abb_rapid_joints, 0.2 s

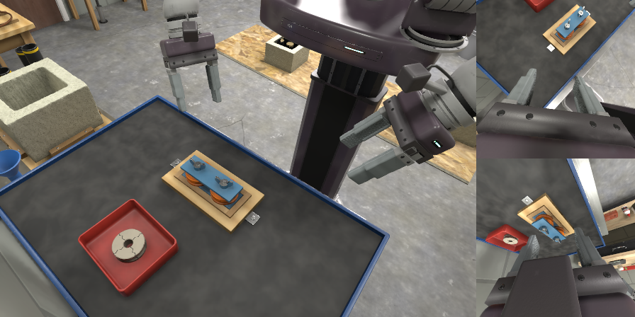R joints 2 7 49 94 53 29 64, 443 -115 152, 20 38 -90, -92 40 -4, 65. L joints 25 2 48 104 68 41 41, 413 202 185, 36 -50 -79, -82 -57 -1, 66. Torso joints 891. Base. Camera 773 251 532, -51 -41 -75, -64 77 2
T_ROB_R: MoveAbsJ [1.9,7.2,49.0,93.8,53.4,28.7,63.9], vmax, fine, tool0;
T_ROB_R: g_MoveTo 64.8;
T_ROB_L: MoveAbsJ [24.8,1.8,48.1,103.9,68.2,40.9,40.9], vmax, fine, tool0;
T_ROB_L: g_MoveTo 65.5;
Set_torso [891.1];
Set_base [0.0,0.0,0.0];

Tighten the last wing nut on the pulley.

T_ROB_R: MoveAbsJ [13.1,-1.4,56.8,96.4,64.3,34.8,50.0], vmax, fine, tool0;
T_ROB_R: g_MoveTo 68.8;
T_ROB_L: MoveAbsJ [24.7,1.8,48.1,103.9,68.2,40.8,40.9], vmax, fine, tool0;
Set_base [-0.1,-0.2,0.0];
